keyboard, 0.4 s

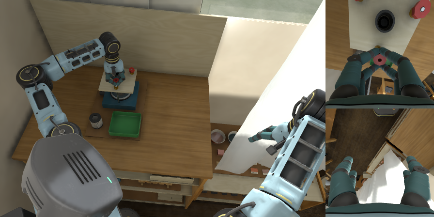R 341 577 252, 0 100 0, -51 0 86, 112, tips 19 -66 131, 19 66 131, -19 66 131, -19 -66 131. L -177 822 717, 0 100 -1, 99 0 16, 0, tips 20 5 131, 19 -7 131, -19 -6 130, -19 5 130. Base. Camera 1052, 4 82 57, 100 -5 0

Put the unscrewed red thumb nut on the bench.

L> d83 f3 s17 e41
